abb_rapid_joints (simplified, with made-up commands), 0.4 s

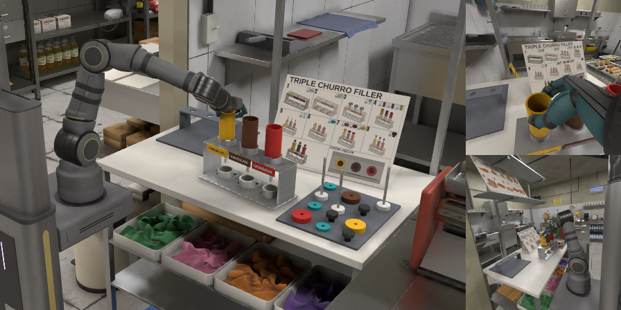R joints -4 13 -68 103 71 67 -38, 422 -260 223, 41 55 -73, 80 -60 0, 41, tips 12 13 104, 18 66 105, 3 67 105. Torso joints 503. Base. Camera -1021 -1308 890, 74 53 -41, 59 -81 3
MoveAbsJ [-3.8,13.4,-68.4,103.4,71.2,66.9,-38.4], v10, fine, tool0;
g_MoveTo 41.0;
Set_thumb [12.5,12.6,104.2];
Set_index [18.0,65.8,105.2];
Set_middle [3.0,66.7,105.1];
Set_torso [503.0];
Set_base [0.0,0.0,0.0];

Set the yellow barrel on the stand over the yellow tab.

MoveAbsJ [-3.8,13.4,-68.2,103.8,71.3,66.6,-38.7], v10, fine, tool0;
g_MoveTo 44.3;
Set_thumb [12.7,8.7,105.7];
Set_index [18.5,74.6,106.8];
Set_middle [4.4,73.8,106.1];
Set_base [0.0,-0.2,0.0];
